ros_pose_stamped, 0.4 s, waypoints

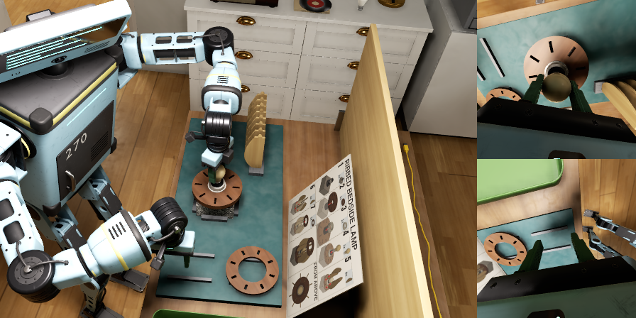R 485 -188 161, 0 2 -100, -93 -36 -1, 56. L 452 132 171, 0 0 -100, 5 100 0, 49. Base. Camera 860 -719 1282, -25 62 -74, 91 42 5
right_pose: {position: {x: 0.4853, y: -0.1879, z: 0.1610}, orientation: {x: -0.824, y: 0.566, z: 0.003, w: 0.007}}
right_gripper: {position: 0.0557}
left_pose: {position: {x: 0.4518, y: 0.1319, z: 0.1708}, orientation: {x: -0.026, y: -1.000, z: 0.001, w: 0.002}}
left_gripper: {position: 0.0485}
base: {forward: 0.0000, left: 0.0000, turn_left: 0.000}

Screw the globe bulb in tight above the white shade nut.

right_pose: {position: {x: 0.4857, y: -0.1875, z: 0.1606}, orientation: {x: -0.824, y: 0.566, z: 0.004, w: 0.007}}
left_pose: {position: {x: 0.4534, y: 0.1331, z: 0.1706}, orientation: {x: -0.378, y: -0.926, z: -0.001, w: 0.005}}
left_gripper: {position: 0.0436}
base: {forward: 0.0001, left: 0.0001, turn_left: 0.000}
